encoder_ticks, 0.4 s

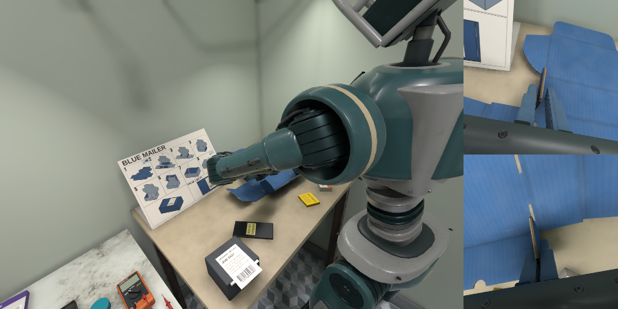R joints 21 -4 -12 89 1 -113 4, 449 -144 44, -5 -1 -100, 14 -99 0, 2. L joints 59 21 -102 86 -1 -72 107, 564 87 53, 83 12 -54, 14 -99 1, 14. Torso joints 496. Base. Camera -188 521 615, 80 -39 -46, -48 -87 -10
2282,2005,1915,3060,2055,768,2096,2,2717,2282,885,3022,2038,1234,3264,14,496,0,0,2048

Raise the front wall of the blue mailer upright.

2283,2005,1914,3056,2052,766,2100,0,2799,2311,914,3108,2211,1209,3148,34,495,0,0,2048
